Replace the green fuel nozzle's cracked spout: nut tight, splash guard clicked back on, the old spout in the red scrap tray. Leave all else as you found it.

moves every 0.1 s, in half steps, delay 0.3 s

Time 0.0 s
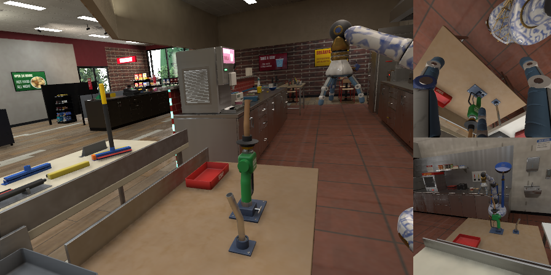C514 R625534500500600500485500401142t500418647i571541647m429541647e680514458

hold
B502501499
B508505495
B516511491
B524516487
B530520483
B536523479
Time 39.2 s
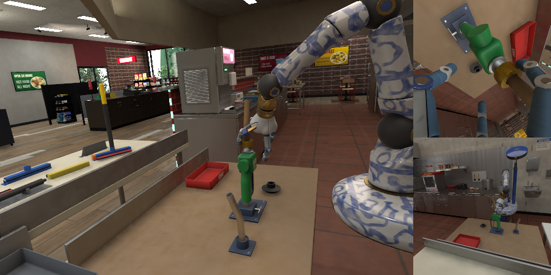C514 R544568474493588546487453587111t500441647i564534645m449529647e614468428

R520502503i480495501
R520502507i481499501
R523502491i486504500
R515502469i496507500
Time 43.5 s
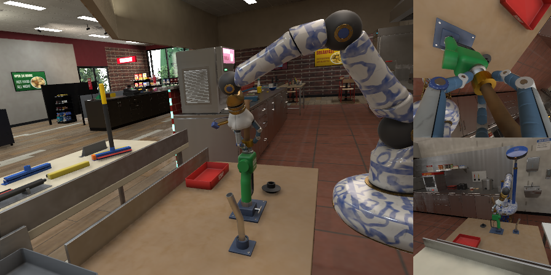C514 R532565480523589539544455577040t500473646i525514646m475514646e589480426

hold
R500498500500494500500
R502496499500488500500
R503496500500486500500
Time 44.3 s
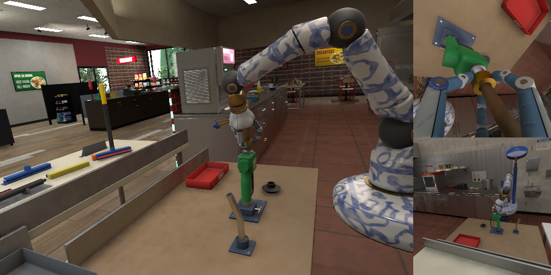C514 R533564480519589541538455581039t500474646i525514646m475513646e590479426

R500466500
R501460502
R501462502
R500474500
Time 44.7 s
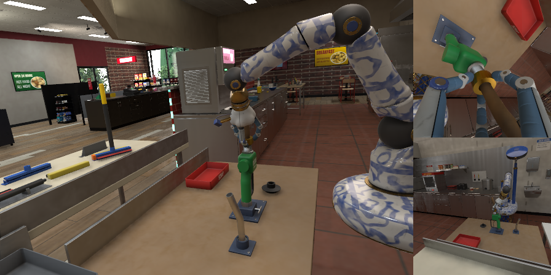C514 R533561480516589542532455583039t500474646i525514646m475513646e594477426

hold
hold
Ri483492493m517495494
R500498500498500501500
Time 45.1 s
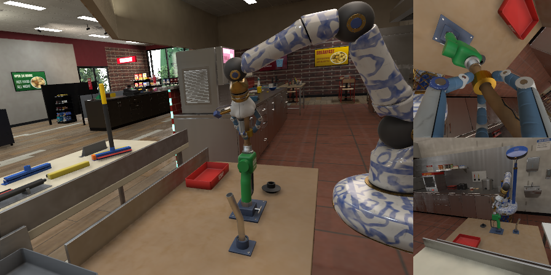C514 R533554480516589542532455583039t500475646i525514646m475513646e596476426

R500490503486502505500
R501476504472504513500
R504460509460504517500
R507444512455502520500
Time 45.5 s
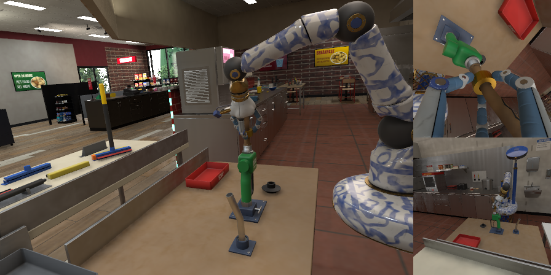C514 R533554480515591539533458585039t500475646i525514646m476514646e597475427

R507436517459502518500
R508430521468500514500
R508430521483500507500
R508430521t500510496i483493493m517495493
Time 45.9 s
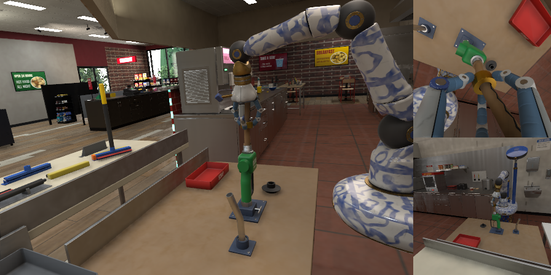C514 R533543482503599510538490592039t500475646i525514646m476514646e602473435

R510428520
R507430520500498500500
R505440514500484500500
R501450504500468500500
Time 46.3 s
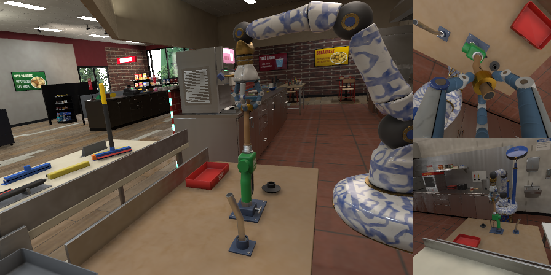C514 R535530485500600503538498592039t500475646i526514646m476514646e602473438

R492466486500452503500
R482482469501440504500
R474500454501434504500
R469514448498434504500
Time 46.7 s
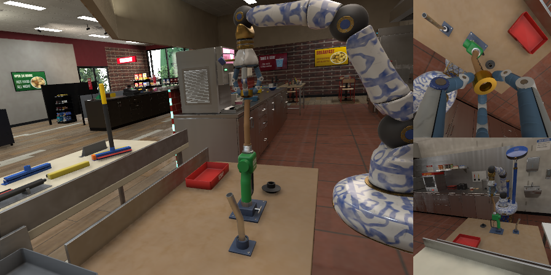C514 R535518487499600502523498597039t500475646i526515646m476514646e601474441

R470526445498434504500t500509497i482493493m517495494
R470534445498434504500
R472542441496434505500
R469548441495434504500
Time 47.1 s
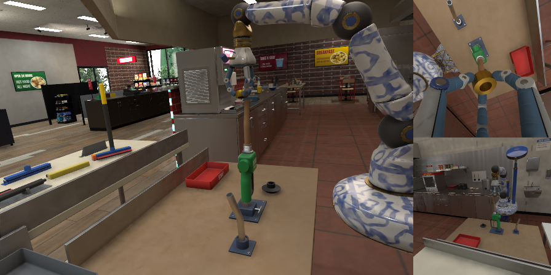C514 R529520476494600500468498595039t500475646i526515646m476514646e603473439

R472554441495434504500
R472558441495434504500
R472562441495434504500
R472564441497434502500
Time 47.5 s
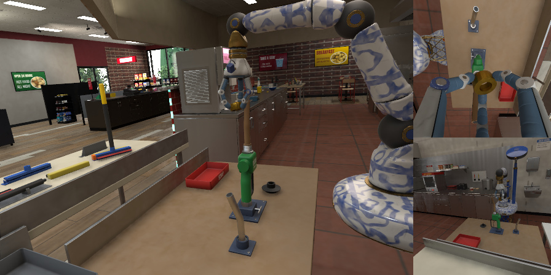C514 R523529465493600495431499573039t500476646i526515646m476515646e603473437

R472566441496436501500
R472566441494436502500
R471566440493434500500t500507497i482493493m518495493
R472566438494434499500
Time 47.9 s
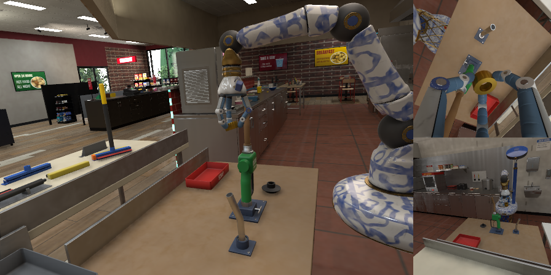C514 R517542451496599489405499531039t500476646i526515646m476515646e599474436

R471566437494434499500
R471566437494434499500
R471564440494434499500
R471562440496434498500
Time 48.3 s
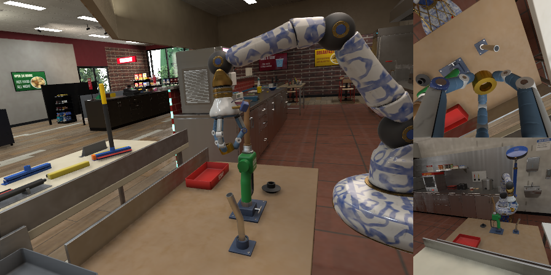C514 R512557438503599485402500482039t500475646i526515646m476515646e590479436

R474558444496436498500
R476554450496438498500
R484542467496450498500
R491528481499464498500
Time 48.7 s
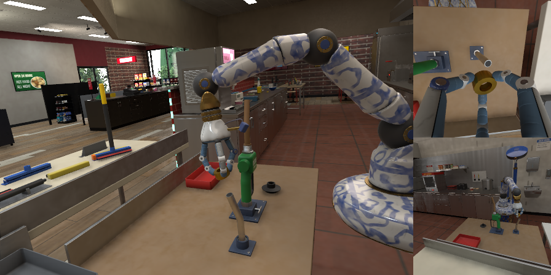C514 R505573423514598485426500433039t500475646i526515646m476515646e575491434

R498512494500482500500i481494493
R499502498
hold
hold
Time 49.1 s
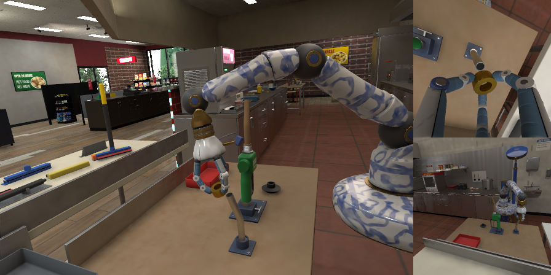C514 R503579418519598489447500415039t500475646i526515646m476515646e570498433

R518498501497500502500t500506498
R535498504494502502500i481493492
R534504505
R521514505497500500500m519496493
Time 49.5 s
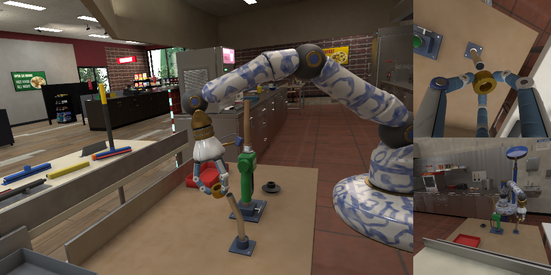C514 R504580419518598488447499415039t500476646i525516646m476515646e571496433

R514520505
R511522505e502498496
R510522503
R508520501
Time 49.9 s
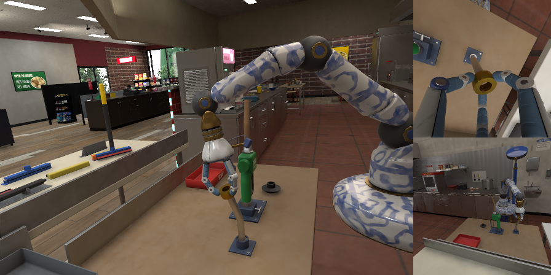C514 R509582420518597485447497415039t500475646i525515646m476515646e574493435

R505512504
hold
hold
hold
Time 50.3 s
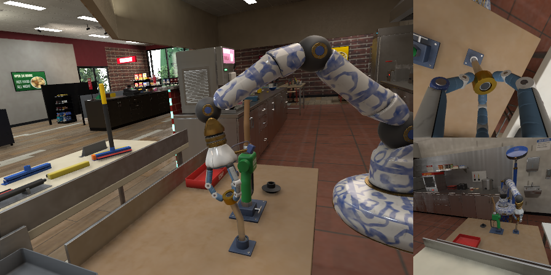C514 R511587420518597485447497415039t500475646i525515646m476515646e574493435

R510520503
R516542505
R520556507
R521562509500500503500
R524562510496500518500
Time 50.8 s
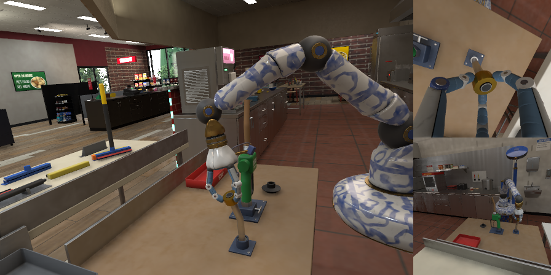C514 R512590421518597485447497415039t500475646i525515646m476515646e574493435

R524562510492498533500
R521560509490498540500
R515562507490498537500t501506498m518496493
R509554506493498528500
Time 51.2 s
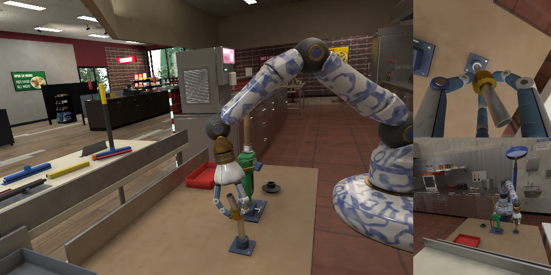C514 R516602422513598484447493415039t500475646i525515646m476515646e574493437

R506546505496500518500m519496493
R504534505497500510500
R502524503498500504500
Rt501505498i480494492m518496493
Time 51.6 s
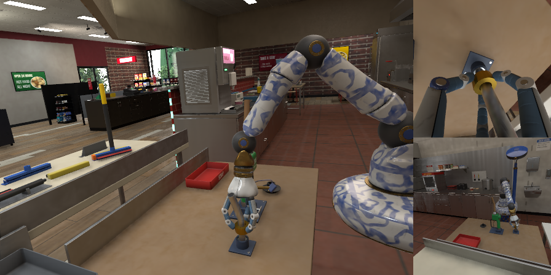C514 R519616424487596477453474416039t500475646i525515646m476515646e577492447

Rt501505498
R500500500t501505498
Rt501505498
Rt501505498
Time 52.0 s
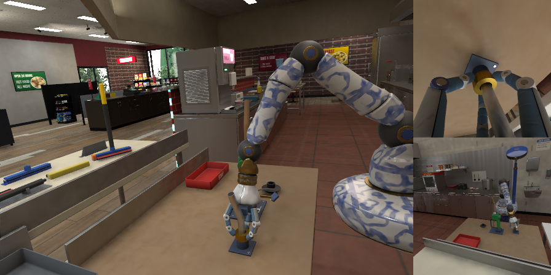C514 R519620424484596476454471416039t500476646i525516646m476515646e576494449

Rt500504499i485495495m514496495
Rt500501500i495498499m505499499
R500498500t500499500i501500500m499500500
R501494502t500499500i501501500m499501500
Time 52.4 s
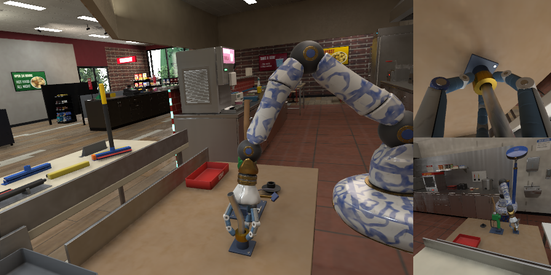C514 R519620424484596476454471416039t500476646i525516646m476515646e576494449

R502490503t500498500i501501500m499501500
R507474510t500497500i501501500m499501500
R513456521t500492500i505503500m496503500
R525446544501508502500t500490500i507503500m494503500
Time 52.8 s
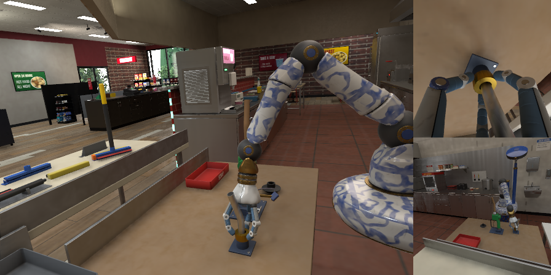C514 R519619424484596476454471416043t500474646i527517647m473516647e576494449

R532442564502518503500i505502500
R527420564508536507500t500495501i502500500m497501500
R517398554515552511500
R511388546526558516500
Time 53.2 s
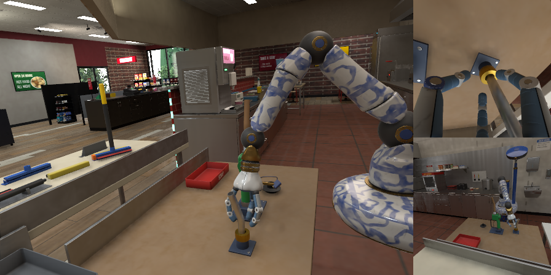C514 R523609433481596478449471419058t500465646i533520647m468519647e587485451

R509392543533556518500
R506404538537548517500
R508416534542542517500
R509428536548540515500
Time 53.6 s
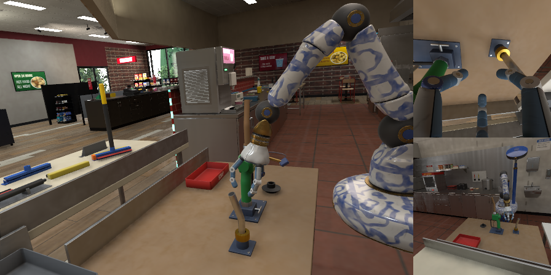C514 R526589444468595500426475437060t500462647i533519647m467519647e601474439

R510434535555540514500
R510442535559538514500
R509448533563534511500
R508456529566532509500
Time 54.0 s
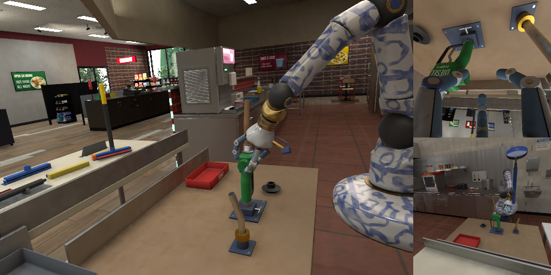C514 R529571454464582544411483458060t500462647i533519647m467519647e615468423

R510462525566530506500
R508466521567526503500
R504470519566524502500
R499480513557520500500
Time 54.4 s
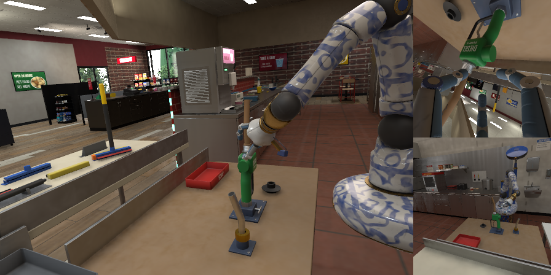C514 R532560461475551582403492475060t500462647i533519647m467519647e607472413

R499492508544516500500
R499498506527508500500e463542460
hold
R500498500
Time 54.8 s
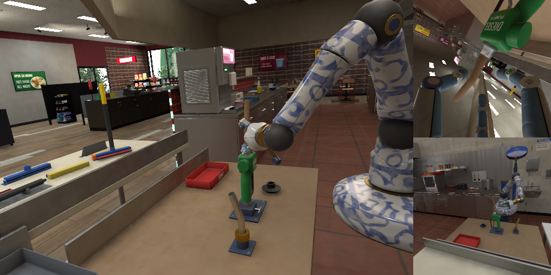C514 R533555465488515598401499488060t500462647i533519647m467519647e593484399

hold
Rt500502500i499499500m501499500
R499502516t500506500i496497500m504497500
R498502538
R497504550t500506500i496498500m505497500
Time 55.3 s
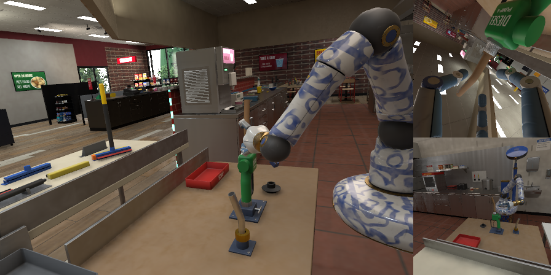C514 R533555466489510599401500489060t500462647i533519647m467519647e591486397

R497504550t500506500i496498500m505497500
R497502544t500506500i496498500m505497500
R498502534t500506500i496498500m505497500
R499502518t500506500i496498500m505497500
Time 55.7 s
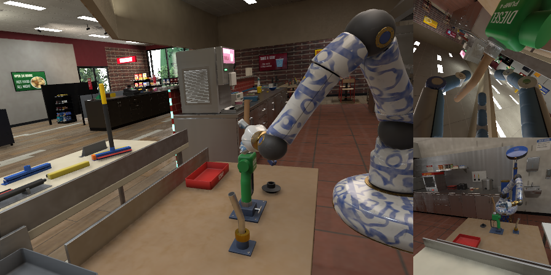C514 R532556472489510599401500489050t500469647i529517647m471517647e590486399

Rt500506500i496498500m505497500
Rt500506500i496497500m505497500
Rt500501499i496497500m505497500
Ri496497500m505496499
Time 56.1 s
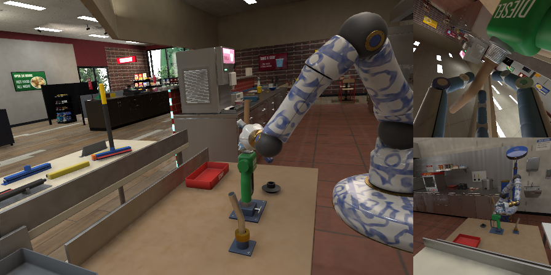C514 R532556480489510599401500489035t500477647i524514647m478513647e587487401

R500500503i496497500m506496499
Ri495497500m501499499
Rt500507497i494496497m507495496
Rt500516494i485491492m516490491
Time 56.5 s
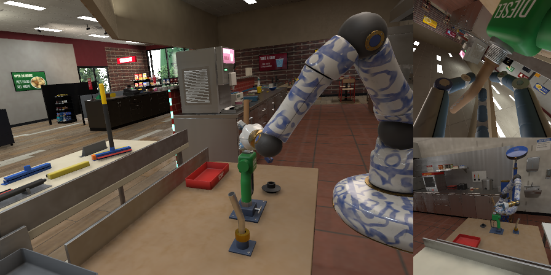C514 R532556480489510599401500489030t500477647i520512647m481512647e587487401

Rt500523489i478486485m524485484
Rt500523488m521484485
Rt500524488i488486490m512484490
Ri491486492m508484493
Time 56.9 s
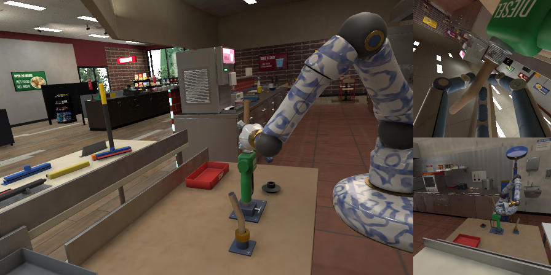C514 R532556480489510599401500489019t500478646i512510644m489510644e587487401

R500488500t500523489i492485493m507484493
R500472500t500523488i492485492m507483492
R500458500498502501500
R498450501497502502500i492484492m506483492
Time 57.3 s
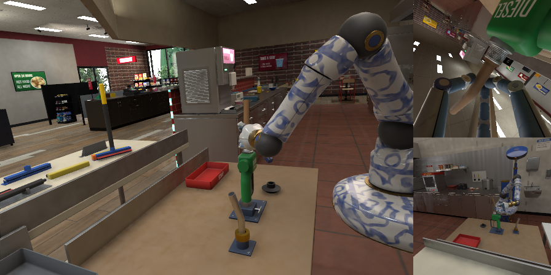C514 R532556480489510599401500489013t500479646i508509642m495509642e588486401

R482470523483502507500
R461504556463504514500t500524487i494484493m505482493
R443534578454506521500
R438548588455504523500t500525487i495484493m503482494
